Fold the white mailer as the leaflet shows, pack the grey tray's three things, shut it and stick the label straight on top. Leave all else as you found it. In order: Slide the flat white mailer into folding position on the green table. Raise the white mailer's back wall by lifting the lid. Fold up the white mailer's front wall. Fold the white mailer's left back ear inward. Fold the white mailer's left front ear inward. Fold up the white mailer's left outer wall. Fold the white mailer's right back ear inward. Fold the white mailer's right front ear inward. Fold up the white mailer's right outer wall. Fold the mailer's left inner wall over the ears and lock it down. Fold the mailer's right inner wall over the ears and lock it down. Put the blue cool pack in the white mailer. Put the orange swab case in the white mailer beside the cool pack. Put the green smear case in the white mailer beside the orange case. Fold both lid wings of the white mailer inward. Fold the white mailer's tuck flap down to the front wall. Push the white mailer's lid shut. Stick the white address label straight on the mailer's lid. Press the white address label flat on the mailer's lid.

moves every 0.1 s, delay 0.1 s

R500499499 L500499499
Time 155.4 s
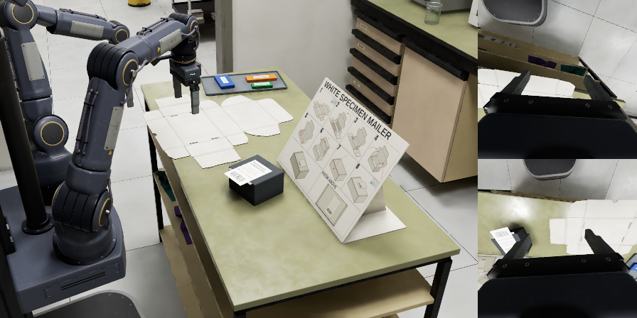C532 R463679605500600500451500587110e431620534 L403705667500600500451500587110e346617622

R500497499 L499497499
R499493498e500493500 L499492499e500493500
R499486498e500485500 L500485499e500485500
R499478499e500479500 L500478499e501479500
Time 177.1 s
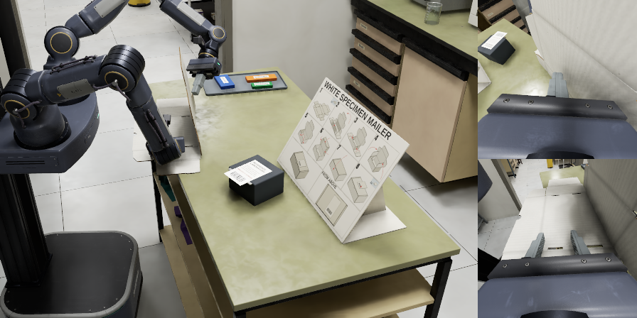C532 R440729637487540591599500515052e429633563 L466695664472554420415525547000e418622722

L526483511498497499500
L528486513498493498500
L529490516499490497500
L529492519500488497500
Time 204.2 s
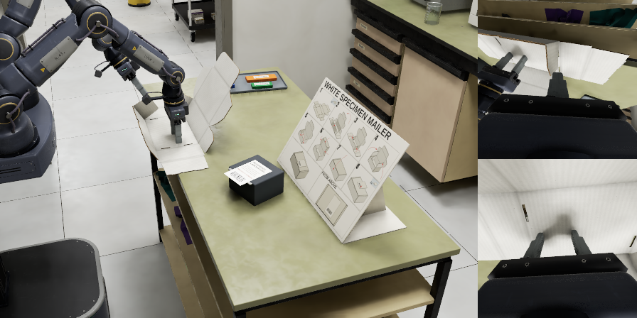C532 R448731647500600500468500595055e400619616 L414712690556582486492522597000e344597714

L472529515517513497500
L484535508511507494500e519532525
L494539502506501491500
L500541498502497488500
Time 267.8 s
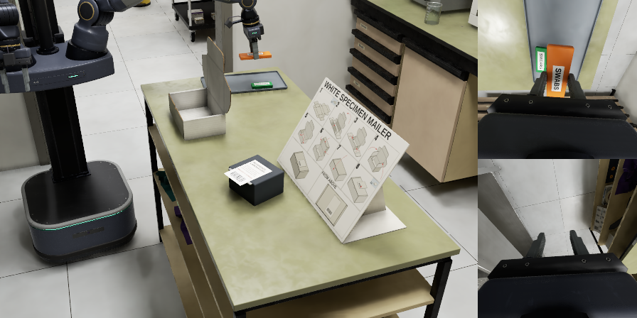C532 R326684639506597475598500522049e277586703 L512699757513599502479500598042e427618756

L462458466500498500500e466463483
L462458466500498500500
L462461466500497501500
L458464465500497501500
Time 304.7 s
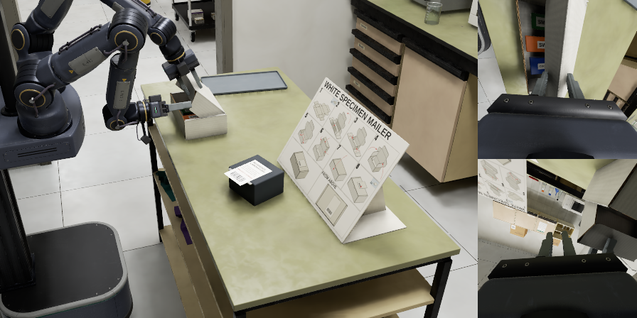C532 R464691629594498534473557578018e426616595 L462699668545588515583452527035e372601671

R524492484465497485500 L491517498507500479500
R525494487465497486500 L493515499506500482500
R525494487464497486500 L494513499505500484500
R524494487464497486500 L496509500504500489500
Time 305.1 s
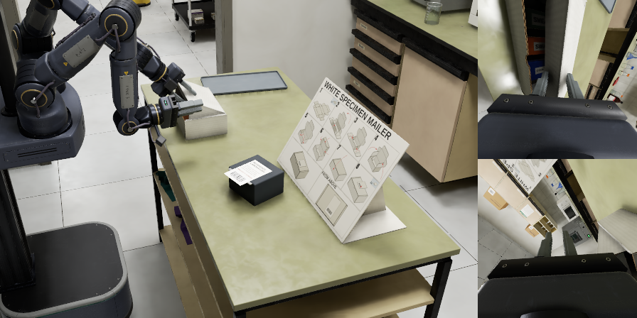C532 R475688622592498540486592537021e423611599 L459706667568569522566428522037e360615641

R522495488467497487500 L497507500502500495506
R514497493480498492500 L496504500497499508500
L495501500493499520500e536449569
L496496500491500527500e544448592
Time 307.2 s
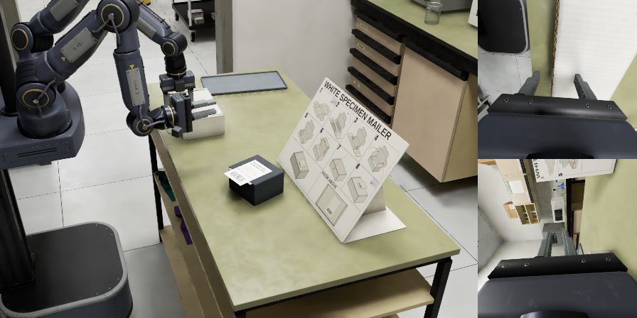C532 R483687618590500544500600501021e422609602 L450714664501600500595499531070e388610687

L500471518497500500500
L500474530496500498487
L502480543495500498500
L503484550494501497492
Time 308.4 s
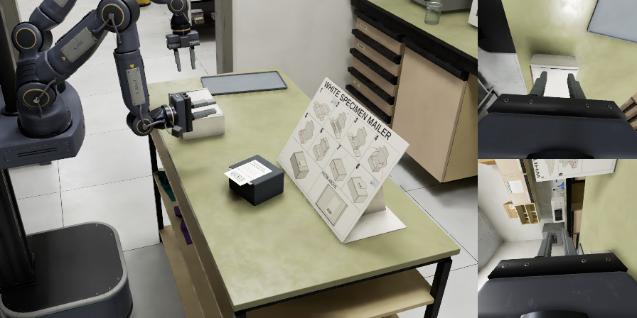C532 R483687618590500544500600500021e422609602 L453695708509598482595496530041e377601721

hold
hold
L499500500
L499500499
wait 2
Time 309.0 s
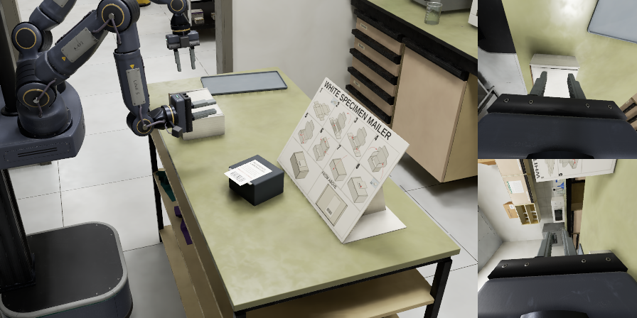C532 R483687618590500544500600500021e422609602 L453695708509598483595496530041e378602720

hold
B497497498
B489487492
B480475485
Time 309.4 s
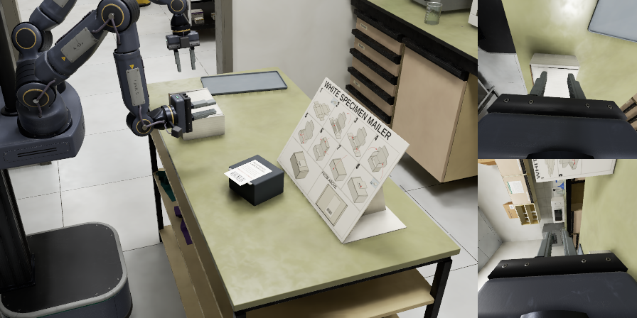C532 R482687616590500543500600500021e420609598 L453696705509598482596496529041e377601718

L498498496 B474468481
B475469482
B482478487
R500500504499500500500
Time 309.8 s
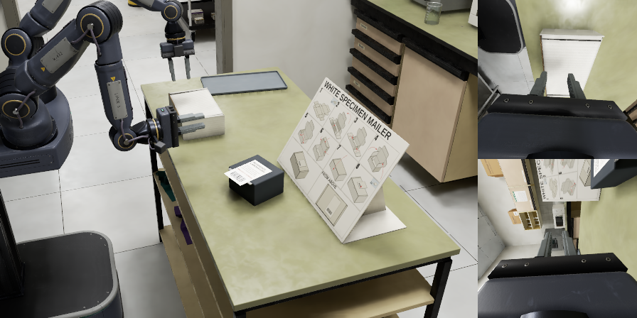C532 R474687591592500539500600501021e412609579 L450695682508598483597496524041e375602700

R501499506
hold
hold
hold
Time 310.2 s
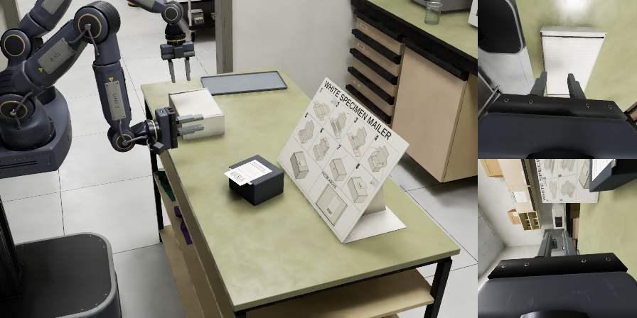C532 R475687593592500538500600500021e412609579 L450696684508598482597496524041e376602700

hold
hold
hold
R505509480500496500500
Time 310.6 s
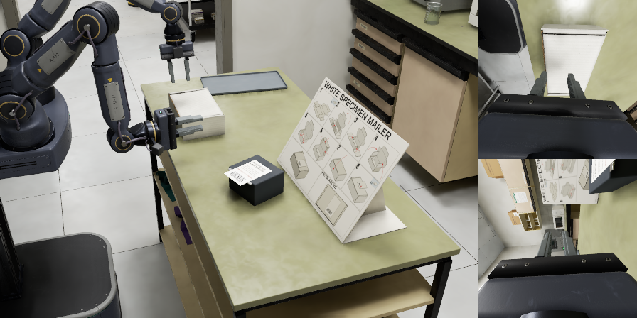C532 R474687592592500538500600500021e412609579 L450695683508598482597496524041e375602700

R511519459500492500500
R513525447500491500500
R513525448500490500500
R512524450500490500500
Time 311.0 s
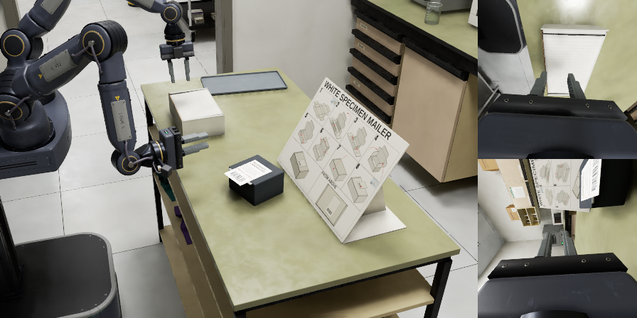C532 R480696573587500550500600500021e419622568 L450695683508598482597496524041e375602700

R512524452500491500500
R513524459500492500500
R514524469500494500500
R516523486500496499500
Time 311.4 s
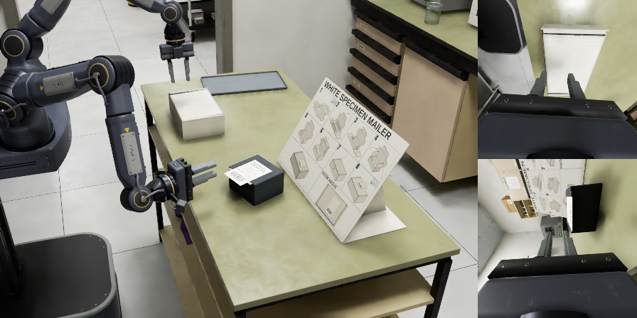C532 R486706556580500560500600500021e422639557 L450695683508598482597496524041e375602700

R516522499
R511514504
hold
hold
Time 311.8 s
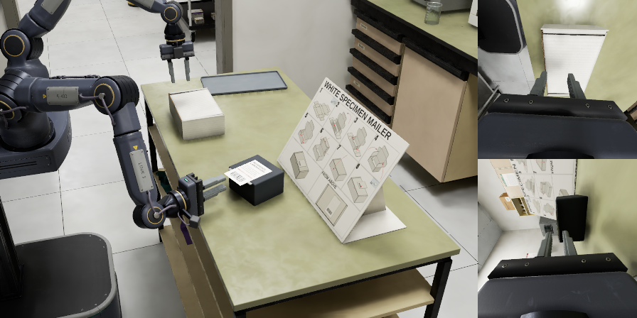C532 R491713555579499561500600500021e424647555 L450695683508598482597496524041e375602700

R499498501499500500500
R500498501
R505498505
R510498509
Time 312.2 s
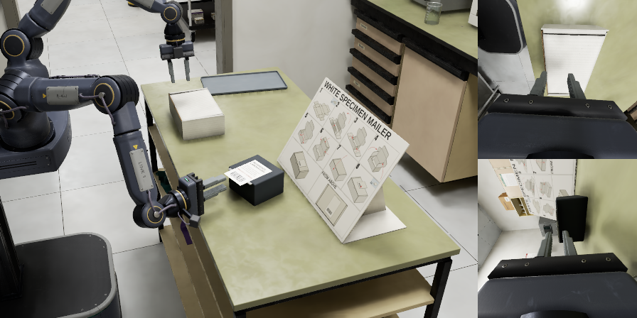C532 R492713556579500561500600500021e424646556 L450695683508598482597496524041e375602700

R513498512
R513498512
R513498512
R512498511500500500479
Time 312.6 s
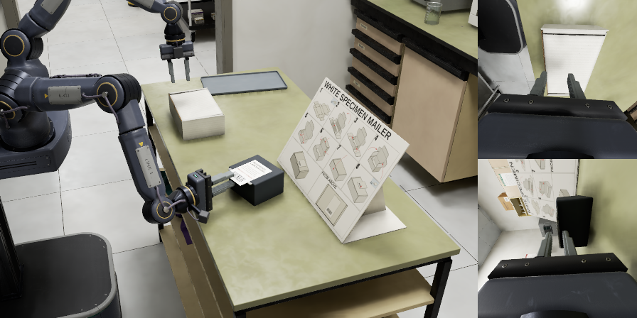C532 R498713561579500562500600500021e425647559 L450695683508598482597496524041e375602700

R507498507
R502499503
R498500500
R498500500
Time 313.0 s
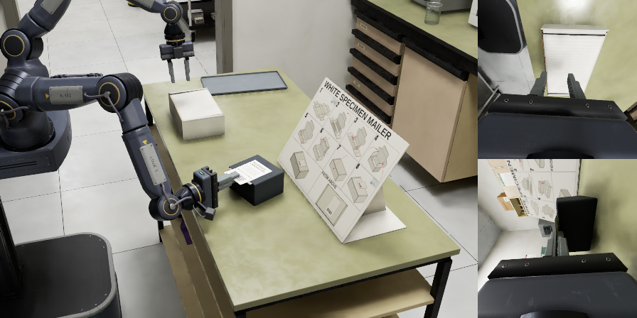C532 R500713562579500562500600500000e426647560 L450695683508598482597496524041e375602700

hold
hold
R498491500
R497481499e499487505
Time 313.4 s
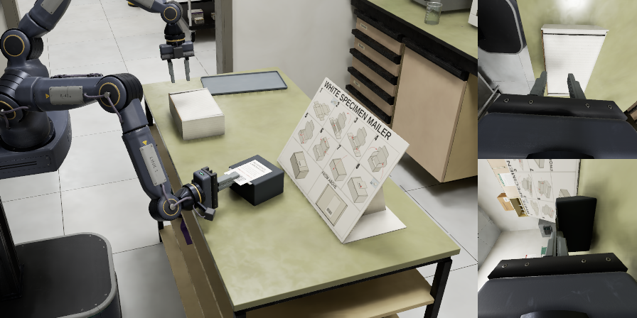C532 R500712563579500562500600500000e425647560 L450695683508598482597496524041e375602700

R495473498
R494469499
R494469502
R493471507500501500500
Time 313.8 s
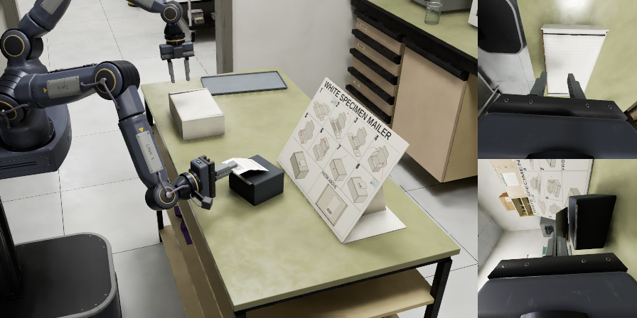C532 R498700562579500561500600500000e423636562 L450695683508598482597496524041e375602700

R491478520500502500500
R489484533500503500500
R488491546500504500500
R487495552500504500500
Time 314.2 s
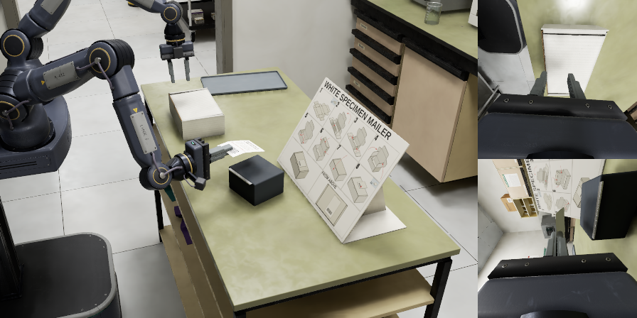C532 R494694574582500558500600500000e421625569 L450695683508598482597496524041e375602700

R486497556500504500500
R485497555500505500500
R485497554500505499500e497488530
R484497554500505499500e497490531
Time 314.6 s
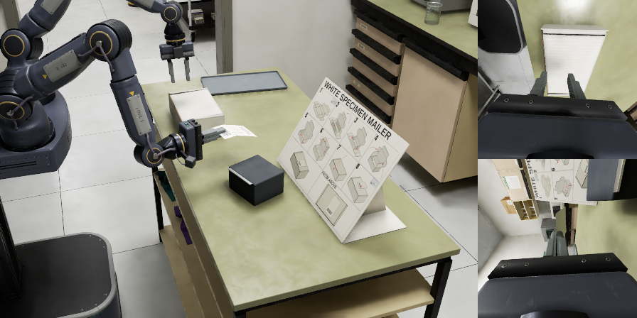C532 R488693597586500552500600500000e419618580 L450695683508598482597496524041e375602700

R483498553500504500500e496492530
R482498553500504501500
R480498554500505501500
R480498552499505501500
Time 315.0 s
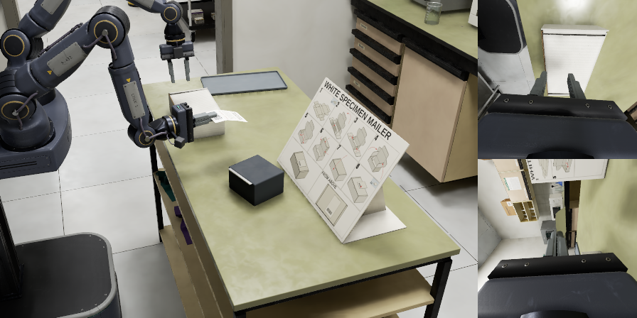C532 R481692619589501546499600500000e416614593 L450695683508598482597496524041e375602700

R479499552499504502500
R478499552498504503500
R477499550498505505500
R476498551498505506500
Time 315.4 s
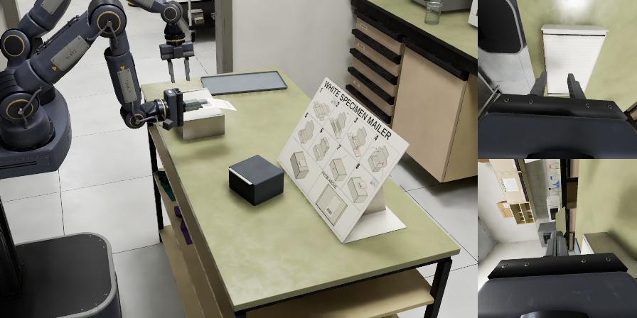C532 R472692641592506540494600497000e411611607 L450695683508598482597496524041e375602700

R477499547498505506500
R478500545498505506500
R479501540498504505500
R482501534498503505500
